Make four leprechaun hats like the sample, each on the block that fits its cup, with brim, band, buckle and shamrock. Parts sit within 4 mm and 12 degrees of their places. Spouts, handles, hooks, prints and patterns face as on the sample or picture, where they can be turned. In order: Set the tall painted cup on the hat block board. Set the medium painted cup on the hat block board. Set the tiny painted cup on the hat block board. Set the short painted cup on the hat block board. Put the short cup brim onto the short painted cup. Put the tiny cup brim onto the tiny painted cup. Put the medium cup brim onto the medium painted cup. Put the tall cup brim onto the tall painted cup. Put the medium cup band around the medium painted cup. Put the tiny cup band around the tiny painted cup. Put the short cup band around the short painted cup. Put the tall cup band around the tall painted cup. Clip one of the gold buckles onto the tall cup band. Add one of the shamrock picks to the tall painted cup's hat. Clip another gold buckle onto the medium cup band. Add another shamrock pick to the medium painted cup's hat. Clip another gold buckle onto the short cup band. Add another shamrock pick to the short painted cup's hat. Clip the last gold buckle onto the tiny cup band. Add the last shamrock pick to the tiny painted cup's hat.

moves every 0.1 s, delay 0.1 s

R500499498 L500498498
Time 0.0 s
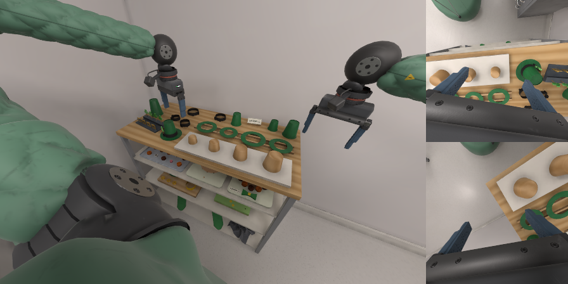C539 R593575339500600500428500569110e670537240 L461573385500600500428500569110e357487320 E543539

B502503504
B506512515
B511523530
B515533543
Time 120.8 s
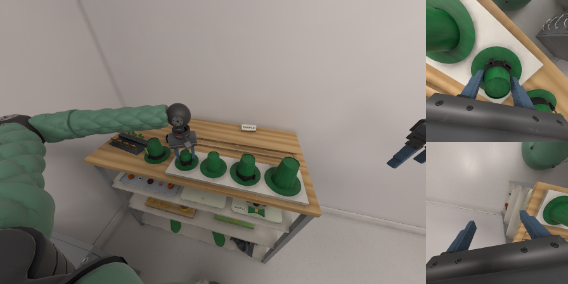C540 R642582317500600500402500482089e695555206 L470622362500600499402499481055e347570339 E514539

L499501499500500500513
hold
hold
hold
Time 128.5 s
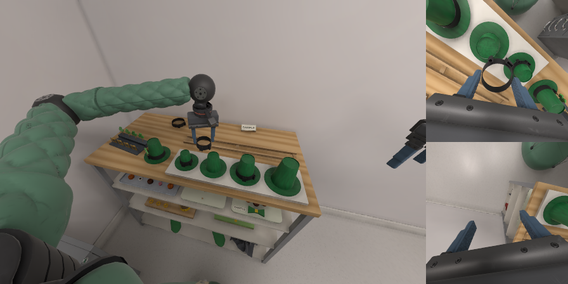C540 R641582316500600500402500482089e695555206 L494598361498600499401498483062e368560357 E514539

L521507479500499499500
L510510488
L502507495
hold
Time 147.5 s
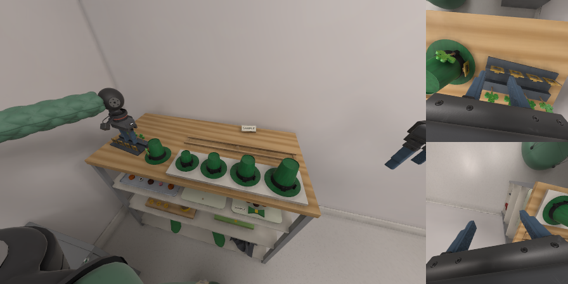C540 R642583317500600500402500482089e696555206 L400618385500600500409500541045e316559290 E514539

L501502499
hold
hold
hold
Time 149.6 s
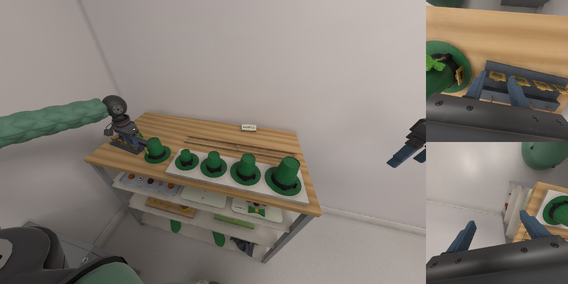C540 R642581317500600500402500482089e696554206 L400624385500600500409500542045e316560291 E514539

hold
L501498499500500500496
hold
L500499499500500500496
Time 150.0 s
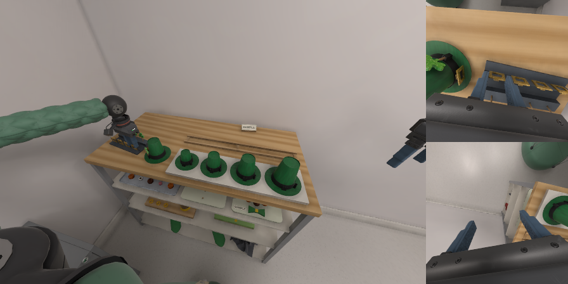C540 R642581317500600500402500482089e696554206 L400623385500600500409500542034e316560291 E514539

hold
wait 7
L500493499
L500484499
L501471499
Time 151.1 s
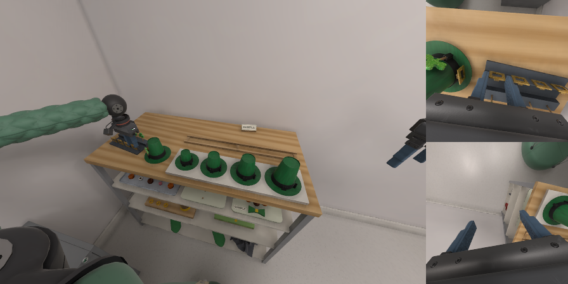C540 R642581317500600500402500482089e696554206 L400622385500600500409500542033e316560291 E514539

L503461498
L512455494
L522453490
L536460486500499500500
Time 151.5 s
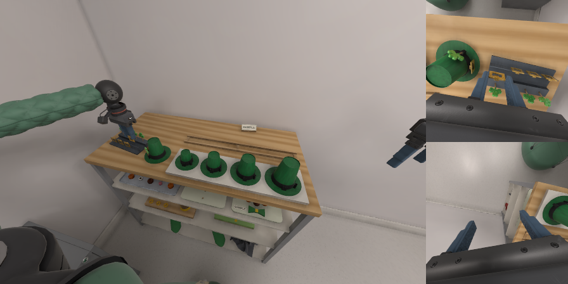C540 R642581317500600500402500482089e696554206 L403606384500600500409500541033e316559292 E514539

L545471483
L552484480499499500500
L554492479499498500500e517505538
L556497478e520506540
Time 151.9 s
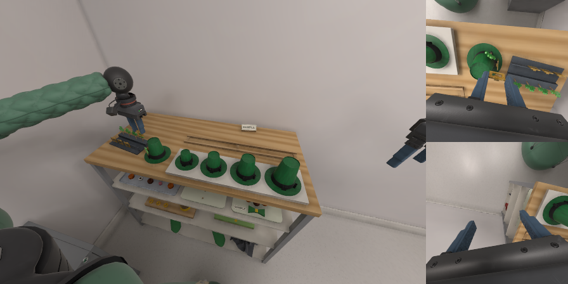C540 R642581317500600500402500482089e696554207 L422596377500600499408500540033e320561302 E514539

L556496478500499500500
L556498478500499499500
L556498479500498499500
L556498479
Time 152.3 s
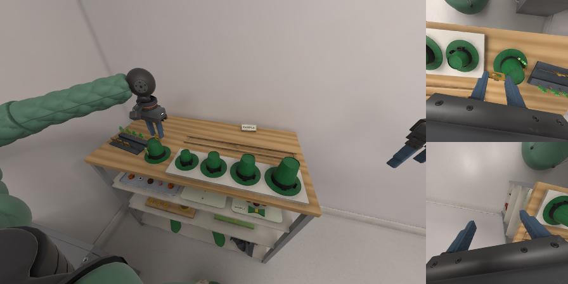C540 R642582317500600500402500482089e696554206 L445595368500600500408500538033e330563318 E514539

L556497478499499500500e540507550
L556497478499499500500e545505550
L555497479499498500500e547505548
L556497478
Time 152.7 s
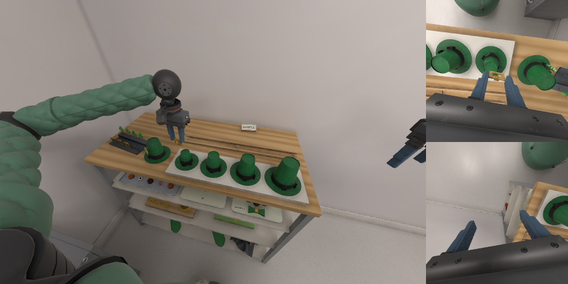C540 R642582317500600500402500482089e695554206 L466595360499600499407500536033e345566338 E514539

L555497478500499499500
L554497479500499499500e555502541
L555497478500498499500e555486538
Re501502506 L554497479e557484535
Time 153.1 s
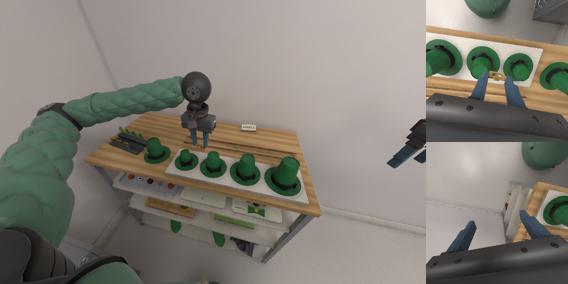C540 R642582316500600500402500482089e695554206 L492594350499600498406500534033e367567356 E514539

L555496478500499499500e562490533
L554499479499498500500e565499530
L555496479
L554497479500499499500
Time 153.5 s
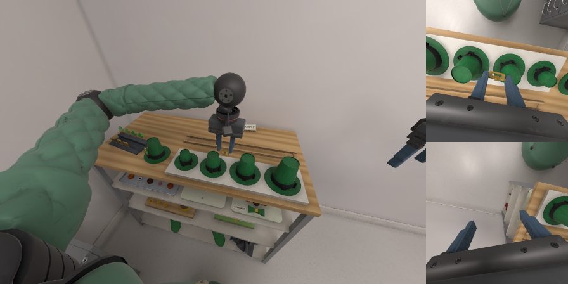C540 R641581316500600500402500482089e695555206 L515593342499600498405500531033e392561370 E514539

L553497478500499499500
L554497478500498499500
L553497479
L554498479500499499500
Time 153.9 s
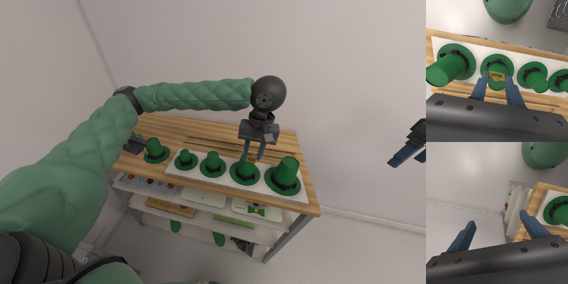C540 R641581316500600500402500482089e695555206 L535592334499600498405500530033e419560378 E514539

L554502479500499500500
L551512480499499500500
L545522483499499499500
L531533488500499499500
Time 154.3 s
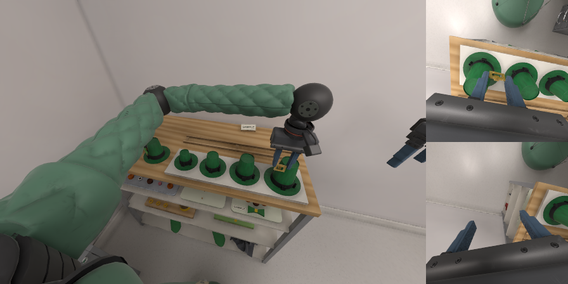C540 R641582316500600500402500482089e694554206 L560596324499600497404499528033e446560380 E514539

L520540491e523521497
L509534495
L503523498
L499510499
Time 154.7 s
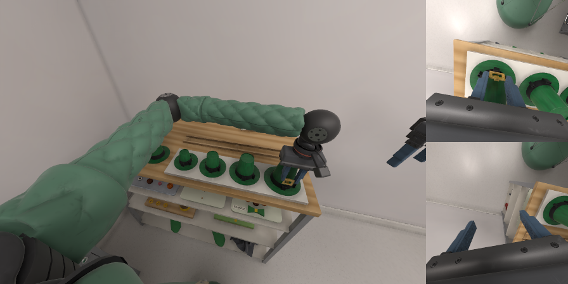C540 R640581316500600500402500482089e694554207 L568610321499600497404500528033e456567378 E514539

L499503499
L499499499
hold
hold
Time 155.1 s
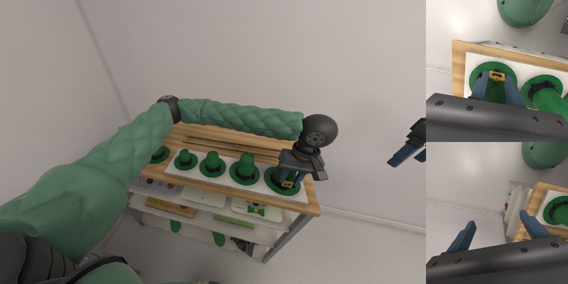C540 R640581316500600500402500482089e694554206 L568612321499600497404500528033e456569378 E514539

hold
L498498500
hold
L498498499
hold
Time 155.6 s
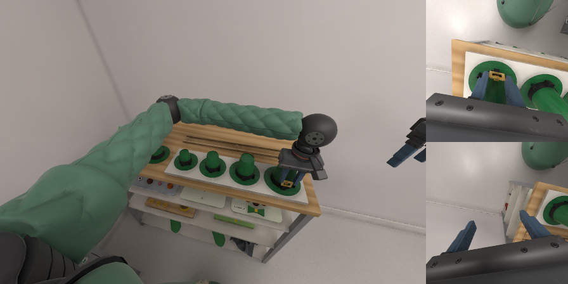C540 R640581316500600500402500482089e694554207 L568612322499600497404500528033e456569378 E514539

hold
hold
L499504500
L499510500
L498513500501499500500
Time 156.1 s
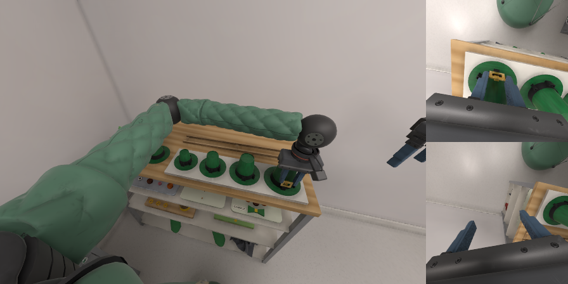C540 R640581316500600500402500482089e694554207 L568614322499600497404500528033e456570378 E514539

L499512500
L499510500
L499508499
L499506499
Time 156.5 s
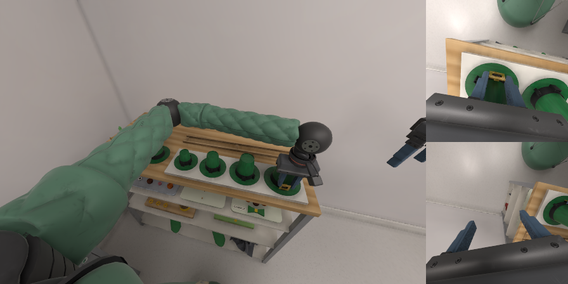C540 R640581316500600500402500482089e694554207 L568618322499600498404500527033e455573378 E514539

L499505500
hold
hold
hold
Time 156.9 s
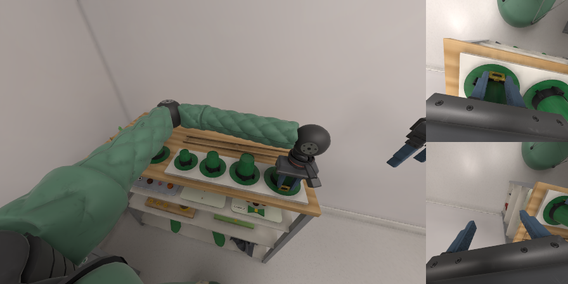C540 R640581317500600500402500482089e694554207 L568620322499600498404500527033e455574378 E514539

L498500499500500500510
hold
hold
hold
L499498499
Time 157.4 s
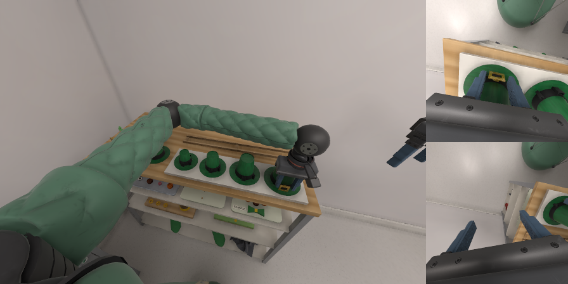C540 R640581317500600500402500482089e694554207 L568621322499600498404500527043e455574378 E514539

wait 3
L499492500
L499484500
L498473500
L496464500
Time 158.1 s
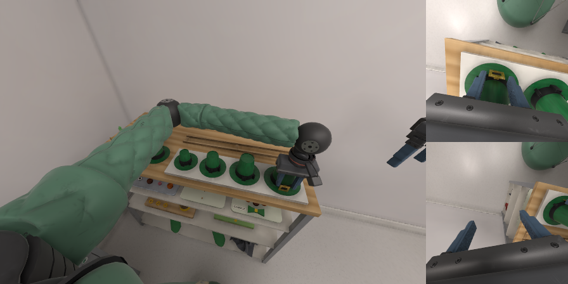C540 R640581316500600500402500482089e694554206 L568619322499600498404500527043e455572378 E514539

L491454502
L485450505500501500500
L478459509
L470473513
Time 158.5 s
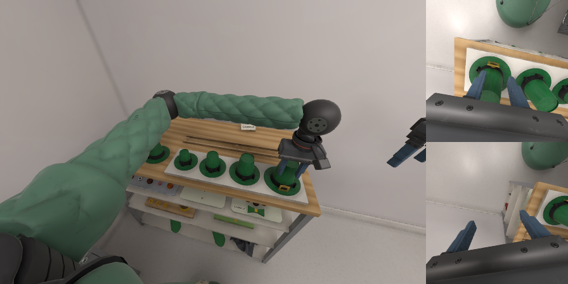C540 R640581316500600500402500482089e694554207 L564600323499600498404500527043e453563379 E514539

L460487517499501500500
L453497521e447501499
L448502523500501500500e442504496
L446502524500502500500
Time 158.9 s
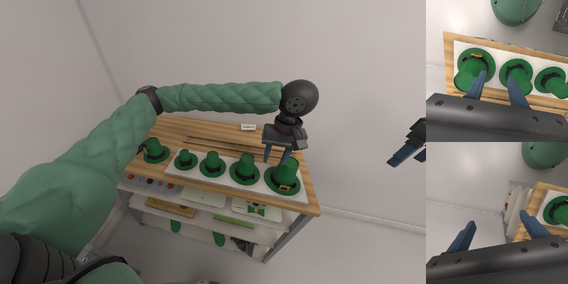C540 R640582317500600500402500482089e694554206 L550594330500600497404500529043e435561379 E514539

L447504523
L447503524
L448503523500501501500
L446502524500502501500
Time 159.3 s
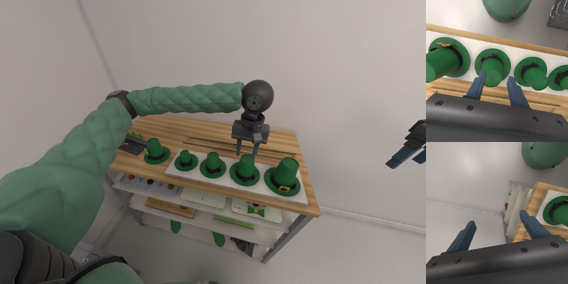C540 R641582316500600500402500482089e695555206 L529597340500600497405501530043e409564375 E514539

L447502524
L446502524500501500500
L446503524500501500500
L448503523500502500500
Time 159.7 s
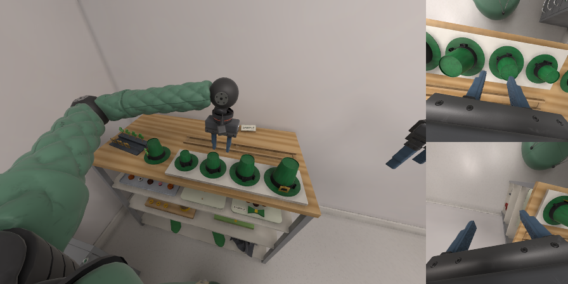C540 R641583316500600500402500482089e695555206 L506598351499600497405501532043e383566366 E514539

L446502525e451500469
L447502524500501501500e455498469
L446502525500501501500e456499467
L446502524500502500500e458499465
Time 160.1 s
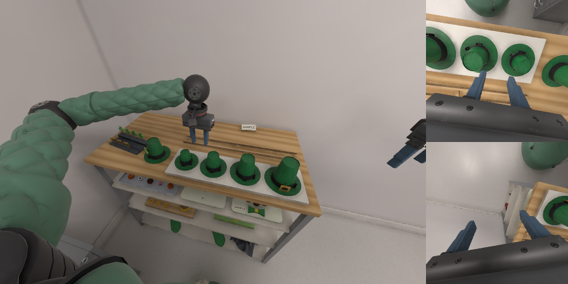C540 R641581316500600500402500482089e695555206 L485599361499600496406501534043e362564353 E514539

L446503523500502500500e461500465
L447503523e467499467
L448503524500501501500
L446502525
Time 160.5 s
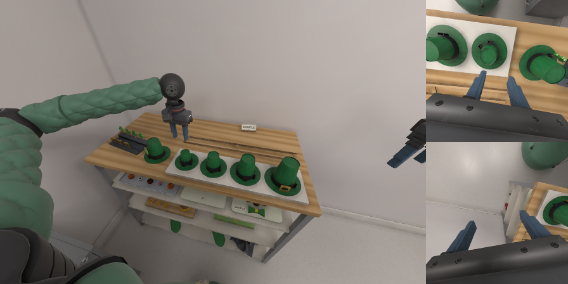C540 R642581316500600500402500482089e695555206 L466600370499600496407501536043e345564337 E514539

L446503524500502500500
L447503524
L446502524500501500500
L446502524500501501500
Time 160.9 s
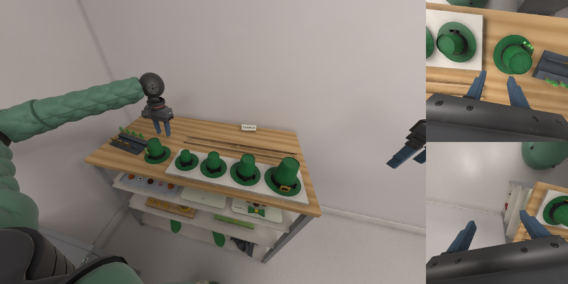C540 R642582317500600500402500482089e696555206 L442602382499600495408501539043e333564323 E514539

L446503524500502501500
L449505523
L451508523
L457512520500501501500
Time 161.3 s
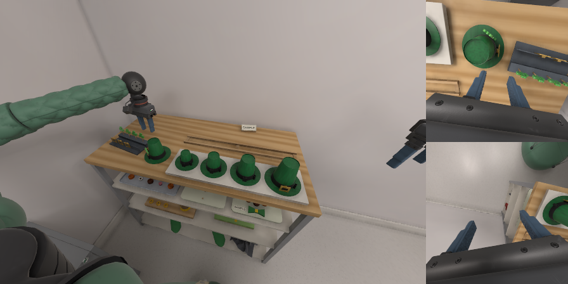C540 R642582317500600500402500482089e696555206 L420604393499600495408501540043e326563312 E514539

L469514513
L485513506
L495507502501500500500
hold
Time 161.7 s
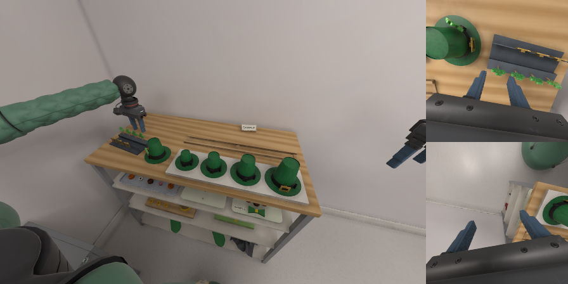C540 R642582317500600500402500482089e696555206 L407610399498600495409500541043e324563308 E514539

hold
hold
L500499498
hold
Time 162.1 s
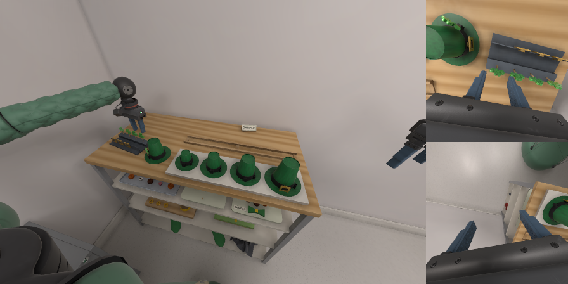C540 R642582317500600500402500482089e696555206 L406611400498600495409500541043e323563308 E514539

L501499498
L502499498
hold
hold
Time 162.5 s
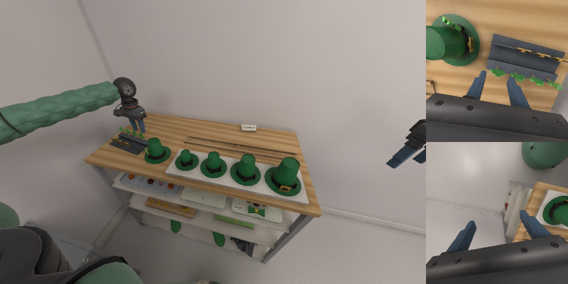C540 R642582317500600500402500482089e696555206 L407611399498600495409500541043e323563307 E514539

hold
L499504500499501500500e502500505
L499510500498501499500e503500506
L499515500
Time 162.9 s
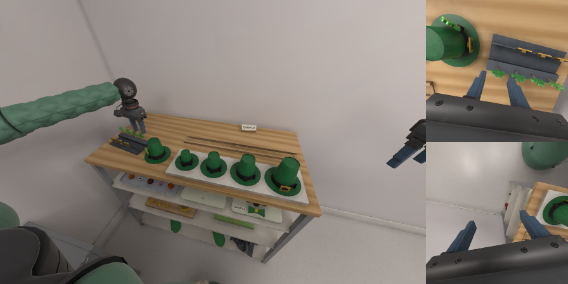C540 R642582317500600500402500482089e696555206 L407612399498600494409501542043e324562308 E514539

L499517499
L499514498
L500508498
L501502499
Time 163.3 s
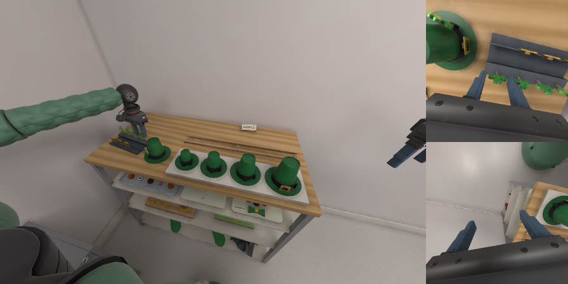C540 R642581317500600500402500482089e696555206 L406618399499600493409502542043e323563307 E514539

L500500499
hold
L500499499500500500496
hold
hold
